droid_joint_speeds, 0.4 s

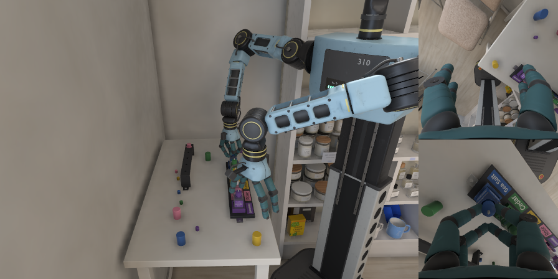R joints 26 98 -80 120 -116 41 118, 243 -424 88, 0 1 -100, -12 99 1, 14, tips 19 -14 129, 19 16 130, -19 4 126, -19 -5 126. L joints 101 3 -120 68 -68 67 -32, 520 0 243, 0 0 -100, 0 -100 0, 112, tips 19 66 131, 19 -66 131, -19 -66 131, -19 66 131. Torso joints 896. Base. Camera 958 430 741, -51 -73 -46, -81 59 -4

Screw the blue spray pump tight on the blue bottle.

[0.00, 0.02, 0.00, -0.01, 0.04, -0.04, 0.23, 0.83, 0.001, -0.087, 0.050, 0.000, 0.123, 0.095, 0.000, 0.090, 0.073, 0.000, -0.093, 0.074, 0.00, 0.00, 0.00, 0.00, 0.00, 0.00, 0.00, 0.00, 0.000, 0.000, 0.000, 0.000, 0.000, 0.000, 0.000, 0.000, 0.000, 0.000, 0.000, 0.000, 0.000, 0.000, 0.000, 0.000]
